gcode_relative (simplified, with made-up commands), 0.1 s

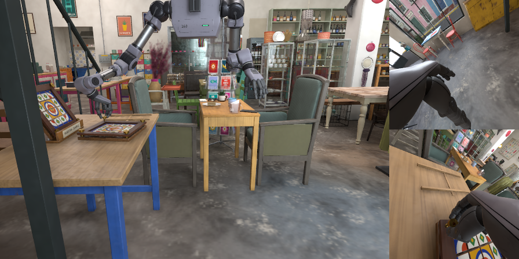R 269 -523 849, 0 0 -100, -85 53 0, 18, tips 15 29 124, 22 60 125, 5 64 125, -12 43 56, -28 40 51. L 280 320 983, 0 0 -100, -86 -50 0, 96, tips 15 12 123, 26 -105 124, 5 -106 125, -16 -106 122, -40 -102 103. Base. Camera 1601 232 1162, -95 -15 -27, -16 99 -1

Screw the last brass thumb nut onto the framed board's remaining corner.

T1 G91 G1 X-0.8 Y-0.8 Z-0.6 A0.7 B-0.3 C0.0 S3.6
